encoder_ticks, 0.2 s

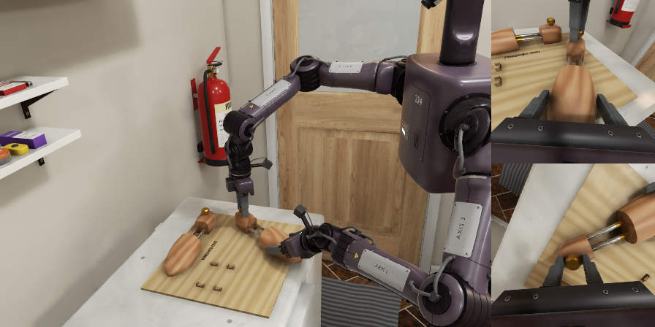R joints 93 29 -114 74 -69 8 117, 566 -192 76, 1 0 -100, -33 94 0, 33. L joints 23 37 -72 106 2 -25 -141, 451 -61 34, 57 -65 -50, -75 -66 0, 84. Torso joints 802. Base. Camera 483 934 752, 5 -91 -42, -100 -3 -7
3106,2375,753,2889,1266,2140,3381,33,2310,2466,1227,3254,2070,1760,443,84,802,0,0,2048

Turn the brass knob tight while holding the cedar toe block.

3132,2360,705,2894,1293,2168,3112,33,2310,2465,1226,3252,2069,1761,443,74,802,0,0,2048
